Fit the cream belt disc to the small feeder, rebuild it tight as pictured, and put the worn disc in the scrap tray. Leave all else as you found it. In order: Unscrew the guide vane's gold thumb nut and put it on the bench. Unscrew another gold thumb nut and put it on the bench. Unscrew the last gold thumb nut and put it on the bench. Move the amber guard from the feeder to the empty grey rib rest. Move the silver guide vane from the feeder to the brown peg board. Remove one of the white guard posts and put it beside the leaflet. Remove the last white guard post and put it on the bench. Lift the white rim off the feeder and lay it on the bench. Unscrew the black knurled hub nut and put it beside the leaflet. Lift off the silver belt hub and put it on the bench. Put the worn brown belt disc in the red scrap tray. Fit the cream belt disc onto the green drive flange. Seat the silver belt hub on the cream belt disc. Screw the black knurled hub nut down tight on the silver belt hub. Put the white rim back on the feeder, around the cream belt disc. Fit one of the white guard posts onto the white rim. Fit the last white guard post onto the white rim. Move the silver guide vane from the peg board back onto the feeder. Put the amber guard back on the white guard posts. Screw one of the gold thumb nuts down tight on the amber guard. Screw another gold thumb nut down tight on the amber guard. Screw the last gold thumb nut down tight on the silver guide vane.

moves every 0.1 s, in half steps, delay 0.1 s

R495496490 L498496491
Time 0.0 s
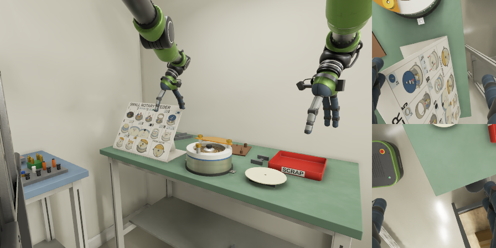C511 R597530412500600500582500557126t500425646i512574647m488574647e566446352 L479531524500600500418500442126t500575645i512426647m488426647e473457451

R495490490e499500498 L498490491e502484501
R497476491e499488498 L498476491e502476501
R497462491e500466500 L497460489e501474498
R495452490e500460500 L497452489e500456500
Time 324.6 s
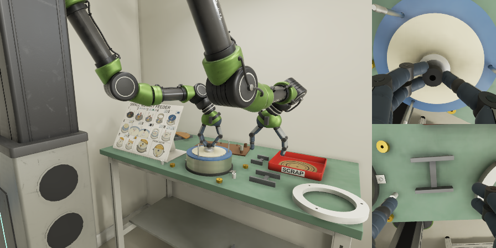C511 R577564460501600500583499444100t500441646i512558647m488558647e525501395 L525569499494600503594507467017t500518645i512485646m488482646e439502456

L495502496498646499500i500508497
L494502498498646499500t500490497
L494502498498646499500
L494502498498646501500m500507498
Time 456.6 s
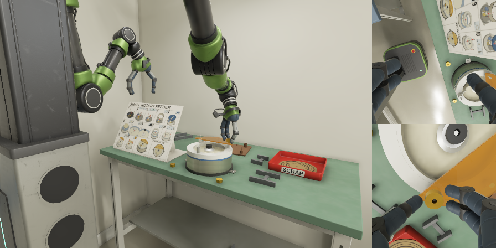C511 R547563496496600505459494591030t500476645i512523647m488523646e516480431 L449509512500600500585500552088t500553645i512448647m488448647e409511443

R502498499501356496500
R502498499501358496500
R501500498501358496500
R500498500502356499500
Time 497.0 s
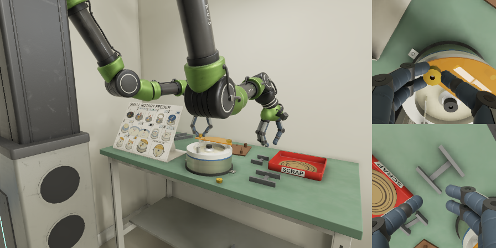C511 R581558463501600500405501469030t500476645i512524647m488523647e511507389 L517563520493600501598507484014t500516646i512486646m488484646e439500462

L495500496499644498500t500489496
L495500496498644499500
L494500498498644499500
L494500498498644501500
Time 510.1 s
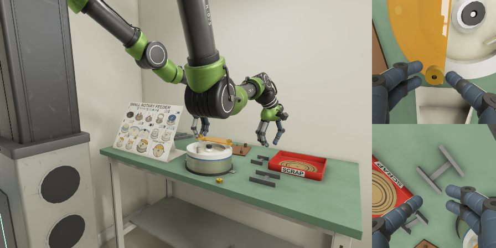C511 R581558464501600500405501469030t500476645i512524647m488523647e511507389 L516563520502600506444506417031t500524646i512477647m488476646e462474479

L499498496499358498500
L499498498499356498500
L501498498499356498500
L501498498501356498500
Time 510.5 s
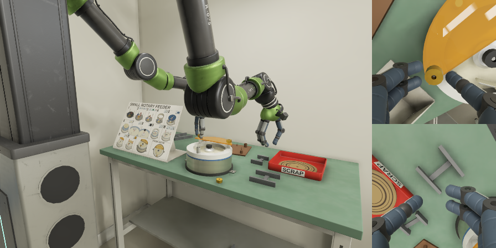C511 R581558464501600500405501469030t500476645i512524647m488523647e511507389 L516563520497600506523506403031t500524646i512477647m488476646e452486475

L501498498501356498500
L500498500501356498500
L500498500501356496500
L499498502503358497500
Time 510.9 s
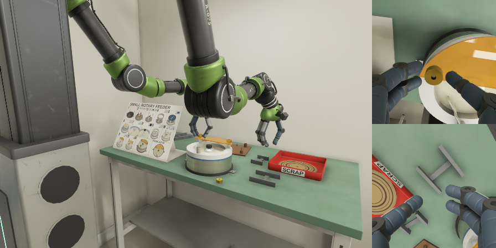C511 R581558464501600500405501469030t500476645i512524647m488523647e511507389 L516563520493600502587507452031t500524646i512477647m488476646e442496467

L500498500503366497500
L500498500503404497500
hold
L500498500502482499500
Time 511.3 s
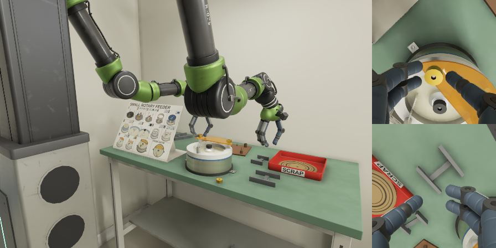C511 R581558464501600500405501469030t500476645i512524647m488523647e511507389 L516563520494600498597506525031t500524646i512477647m488476646e437501460

hold
hold
L499498498500500500500
hold
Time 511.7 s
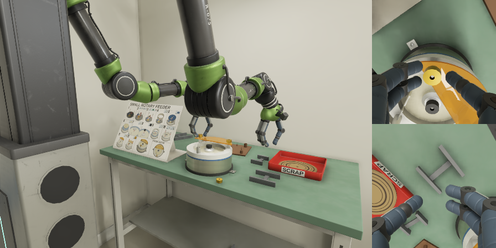C511 R581558464501600500405501469030t500476645i512524647m488523647e511507389 L517563520495600498594505533031t500524646i512477647m488476646e437502459

hold
Lt500494500i500506500m500505500
L496498499500502500500
L496498499500504500500t500494500
L496498499500506500500t500494500i500506500m500505500
Lt500494500i500506500
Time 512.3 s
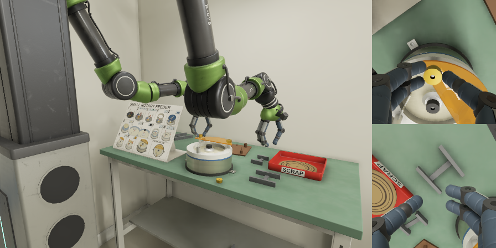C511 R581558464501600500405501469030t500476645i512524647m488523647e511507389 L516563520495600498594506532021t500519646i512482647m488481646e437502459

L499498498500508500500t500500499i500506499m500505500
L499498498500526500500t500497499i500502499m500501500
L497498497500550500500t500493497i500504498m500503499
L497498497500586500500t500488496i500507497m500505498
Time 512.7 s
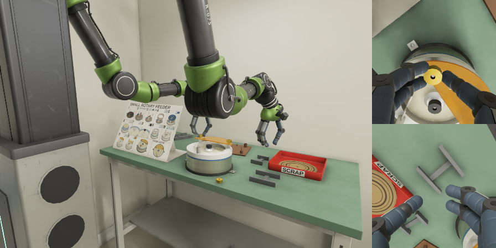C511 R581558464501600500405501469030t500476645i512524647m488523647e511507389 L516563520495600498596506527017t500518646i512485647m488484647e437502459

L497500495500614500500t500486495i500509497m500507497
L497498495500634500500
L495498494498640499500
L495498496498644499500
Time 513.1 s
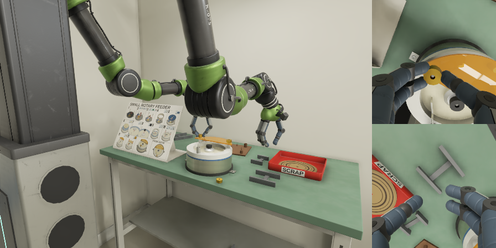C511 R581558464501600500405501469030t500476645i512524647m488523647e511507389 L517563519494600502595507470014t500516646i512485647m488485646e440498464

L495498496498644499500i500509497
L494498498498644499500
L494498498498642501500
L494498500498642501500
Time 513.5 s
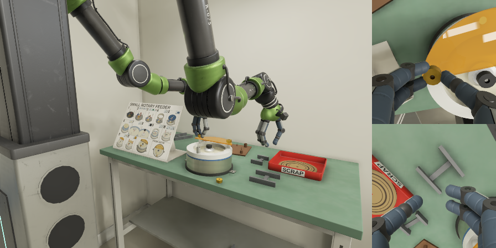C511 R581558463501600500405501469030t500476645i512524647m488523647e511507389 L516563519498600506542507410014t500516646i512485647m488485646e448490473

L494498500498642501500
L494498500499644502500
L494498500499644502500
L493496502501644502500
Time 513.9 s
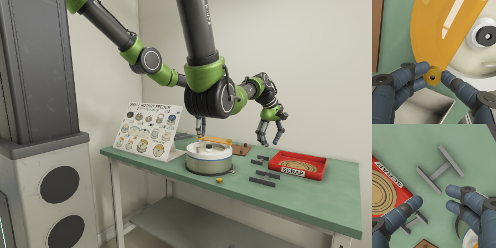C511 R581558463501600500405501469030t500476645i512524647m488523647e511507389 L516563519503600505463506407014t500516646i512486647m488485646e459477479

L493496502501644502500
L495498503502644501500
L495498503502644501500
L497498503502644501500
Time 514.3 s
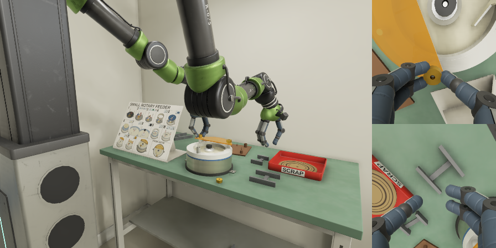C511 R581558464501600500405501469030t500476645i512524647m488523647e511507389 L516563519506600501407506465014t500516646i512486647m488485646e464475476

L497498503504644501500
L499498502504644501500
L499498502504644499500
L499498502504644499500
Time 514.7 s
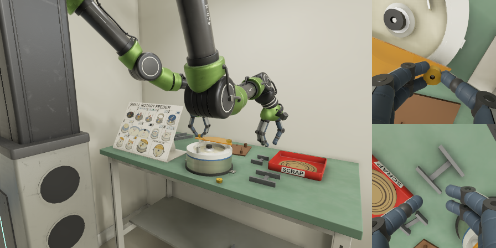C511 R581558464501600500405501469030t500476645i512524647m488523647e511507389 L515563520506600496411507545014t500516646i512486647m488485646e458486467

L500498500504644499500
L500498500502644499500
L500498500502644499500
L501498498503644497500
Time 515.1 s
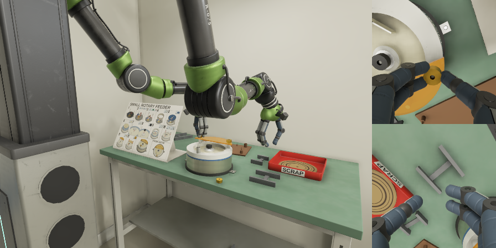C511 R581558464501600500405501469030t500476645i512524647m488523647e511507389 L516563520501600493473507596014t500516646i512486647m488485646e448496459

L501498498503636497500
L501498498503596497500
L500498500503552497500
L498498499
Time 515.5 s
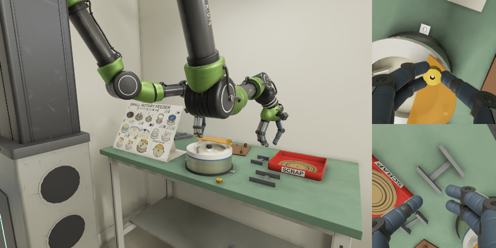C511 R581558464501600500405501469030t500476645i512524647m488523647e511507389 L516563520496600494546507588014t500516646i512486647m488484646e440501457

hold
hold
hold
Lt500494498i500504498m500504499
L499498498500494500500t500501500i500501500m500501500
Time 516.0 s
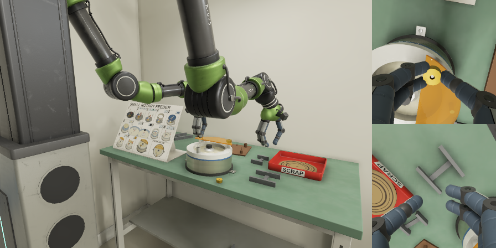C511 R581558464501600500405501469030t500476645i512524647m488523647e511507389 L516563520497600495554505584014t500516646i512485647m488484646e439502456

L496498499500474500500t500502500i500499500m500499500
L496498499500448500500t500503500i500497500m500497500
L496500499500414500500t500503500i500496500m500496500
L496500499500386500500t500506500i500492500m500493500
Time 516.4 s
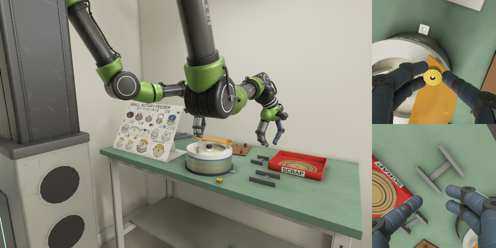C511 R581558464501600500405501469030t500476645i512524647m488523647e511507389 L516563520498600495538506592019t500519646i512483647m488482646e440501456

L496498499500368500500t500506500i500494500m500495500
L496496499502360501500m500497500
L496496499502356501500t500501500
L496496499501356502500
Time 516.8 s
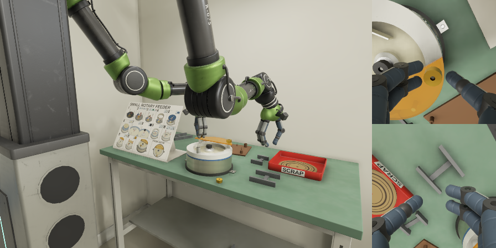C511 R581558464501600500405501469030t500476645i512524647m488523647e511507389 L516564520503600494465507593031t500525646i512477647m488477646e447497459

L496496499499356502500
L496496499499356502500
L495496496499356502500
L495496496499358502500
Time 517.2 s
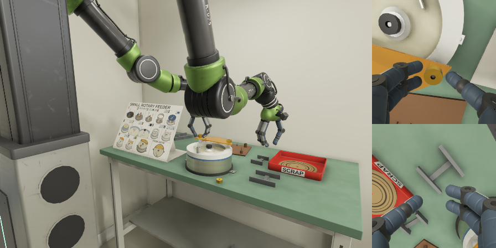C511 R581558464501600500405501469030t500476645i512524647m488523647e511507389 L516564520506600498407507536031t500525646i512477647m488477646e457487466

L495496494499358502500
L495496494498356501500
L495496494498356501500
L495494496498356499500
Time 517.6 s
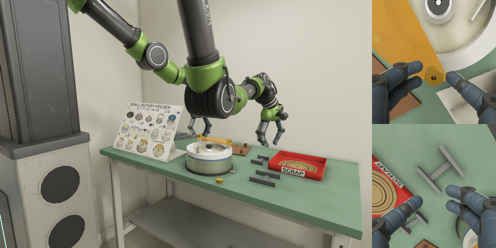C511 R581558464501600500405501469030t500476645i512524647m488523647e511507389 L516564520505600503410506456031t500525646i512477647m488477646e465475476

L497496495498356499500
L497496495499356498500
L497496495499356498500
L497498497499358498500
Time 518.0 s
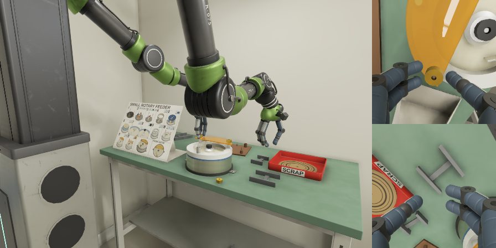C511 R581558464501600500405501469030t500476645i512524647m488523647e511507389 L516563519501600506472506404031t500525646i512477647m488477646e460477479

L499498498499358498500
L501498498501356498500
L501498498501356498500
L500498500501356498500
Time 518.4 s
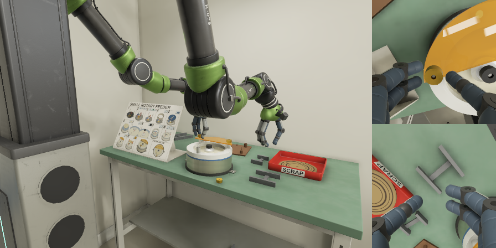C511 R581558464501600500405501469030t500476645i512524647m488523647e511507389 L516563519496600505552507415031t500525646i512477647m488477646e449489473

L500498500501356498500
L500498500501356498500
L500498500501356498500
L499498502503364497500
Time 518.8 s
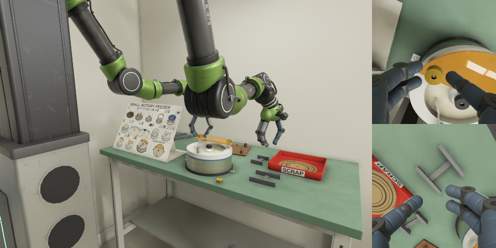C511 R581558464501600500405501469030t500476645i512524647m488523647e511507389 L516563520493600500598507481031t500525646i512477647m488477646e440498465

L502498501503404497500
L502498501503448497500
hold
hold
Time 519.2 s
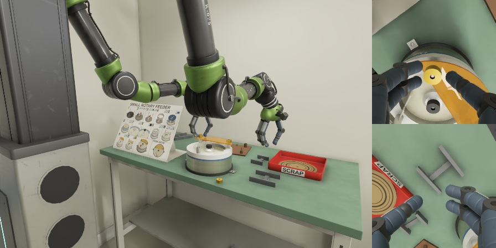C511 R581558463501600500405501469030t500476645i512524647m488523647e511507389 L517563520495600497594506533031t500525646i512477647m488477646e437501459

hold
hold
L497498497502502501500t500494499i500506499m500505500
L497498497500504500500
L496498499500504500500t500494500i500505500
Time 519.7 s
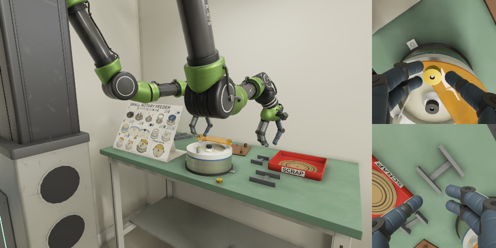C511 R581558464501600500405501469030t500476645i512524647m488523647e511507389 L516563520495600498594505533026t500522646i512479647m488479646e437502459

L496498499500504500500t500495500i500504500m500505500
L498498499500504500500t500496500i500504500m500505500
L498498499500508500500t500501500i500505500m500505500
L498498499500526500500t500501500i500500501m500502500
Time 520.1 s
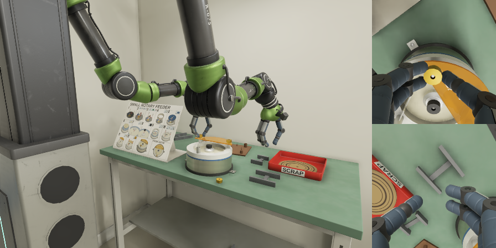C511 R581558464501600500405501469030t500476645i512524647m488523647e511507389 L516563520495600498595506531017t500518646i512484647m488484647e437502459

L497498497500552500500t500495498i500502499m500502499
L497498497500586500500t500490497i500505498m500504498
L497500497500614500500m500505498
L497498497500632500500t500491497i500505498m500505498
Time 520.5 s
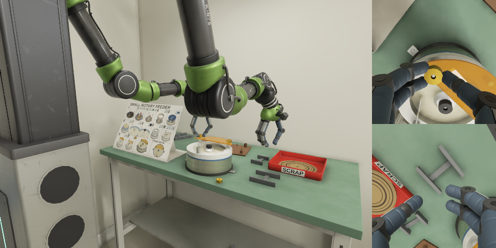C511 R581558463501600500405501469030t500476645i512524647m488523647e511507389 L516563520494600500600506498015t500518645i512485646m488485646e438501461

L497498497498640499500t500490497i500506498m500506498
L495498496498644499500t500489496m500507498
L495498496498644499500
L495498496498644499500i500507497
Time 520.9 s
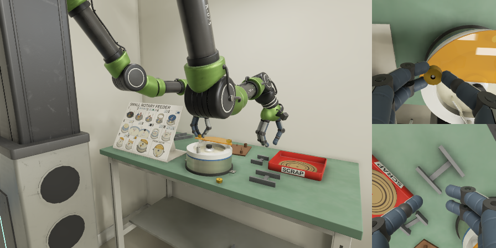C511 R581558463501600500405501469030t500476645i512524647m488523647e511507389 L516563519495600505568507427014t500517645i512485646m488485646e444495469

L494498498498642501500
L494498498498642501500m500507497
L492498500498642501500
L492496500499644502500
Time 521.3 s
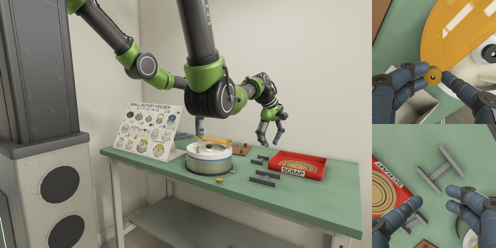C511 R581558463501600500405501469030t500476645i512524647m488523647e511507389 L516564519501600506493506400014t500517645i512486646m488486646e454484476

L492496500499644502500
L494496500501644502500
L494496500501644502500
L493496502501644502500
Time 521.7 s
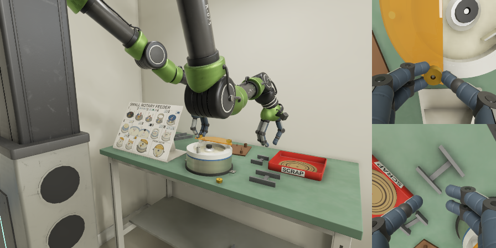C511 R581558464501600500405501469030t500476645i512524647m488523647e511507389 L516564519505600503422506438014t500517645i512486646m488486646e463474479

L495498503501644502500
L495498503502644501500
L495498503502642501500
L498498501504642501500
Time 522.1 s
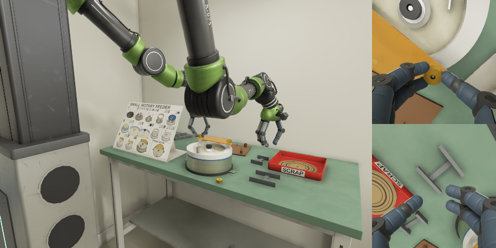C511 R581558463501600500405501469030t500476645i512524647m488523647e511507389 L516564520506600498401507516014t500517645i512485646m488486646e462480472

L498498501504642501500
L498498501502644501500
L498498501502644501500
L498498499502642499500
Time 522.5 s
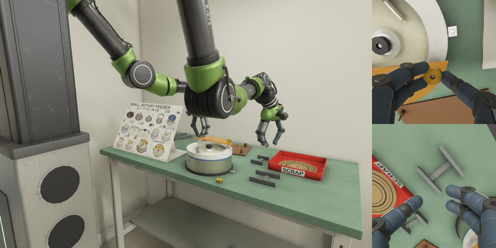C511 R581558464501600500405501469030t500476645i512524647m488523647e511507389 L516564520503600494445507583014t500516645i512485646m488485646e453492462

L498498499502642499500
L499498498501642498500
L501498498501634498500
L498498499502596499500
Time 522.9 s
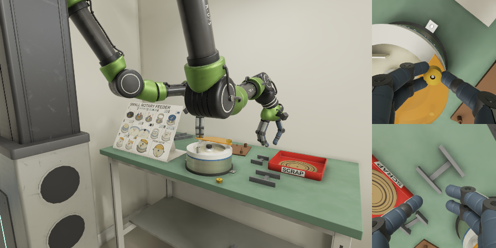C511 R581558464501600500405500469030t500476645i512524647m488523647e511507389 L516564520498600494524507597014t500516645i512485646m488485646e443500457

L498498499503552497500
hold
hold
L496498499498500499500
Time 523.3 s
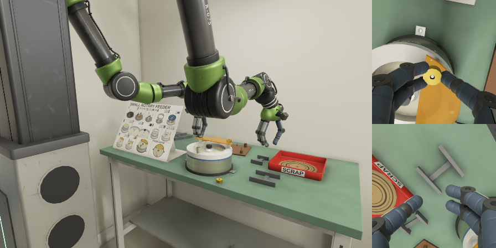C511 R581558463501600500405501469030t500476645i512524647m488523647e511507389 L516564520497600496554505584014t500516645i512485646m488485646e439502456

hold
hold
Lt500495498i500503499m500504499
L496498499500494500500t500500501i500501500m500501500
L496498499500474500500t500502500i500499500m500499500
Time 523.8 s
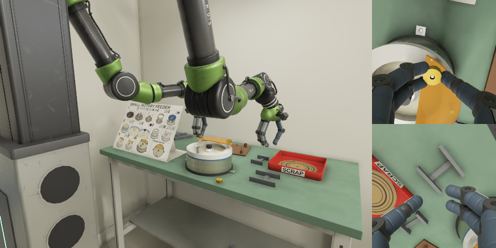C511 R581558464501600500405501469030t500476645i512524647m488523647e511507389 L516564520497600495553505584014t500516645i512485646m488485646e439502456

L496498499500450500500t500502500i500497500m500497500
L496500499500418500500t500503499i500496500m500496500
L496500499499390502500t500505500i500494500m500494500
L496498499500372500500t500505500i500495500
